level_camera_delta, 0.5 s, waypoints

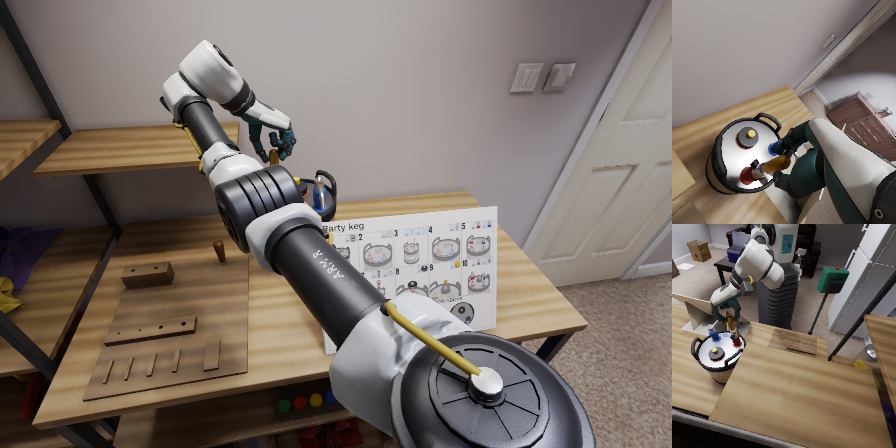R -136 349 677, -1 100 0, 85 0 52, 22, tips 13 28 124, 24 65 125, 7 65 126, -10 42 61, -22 40 54. Base. Head -56 38. Camera 699, 1 63 78, 100 -2 0

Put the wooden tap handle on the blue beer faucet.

R500480500500499500507t503496501i500505501m500505500r500499504l501499502 B500500500
